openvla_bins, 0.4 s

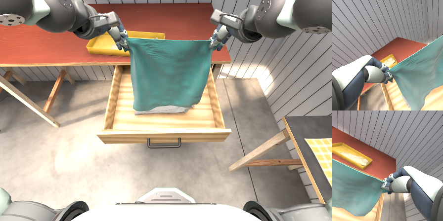R 130 -185 447, -35 33 88, 21 -88 42, 0, tips 14 38 105, 19 44 106, 4 34 103, -10 39 102. L -111 -184 447, 37 41 83, -2 90 -43, 0, tips 12 -40 104, 19 -42 106, 3 -40 106, -11 -38 102. Base. Head 0 58. Camera 1454, 0 -53 -85

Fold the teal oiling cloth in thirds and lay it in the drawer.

128 144 153 128 128 128 1 128 128 128 128 128 128 128 128 128 128 128 128 128 143 153 128 128 128 0 128 128 128 128 128 128 128 128 128 128 128 128 128 128 128 128 128
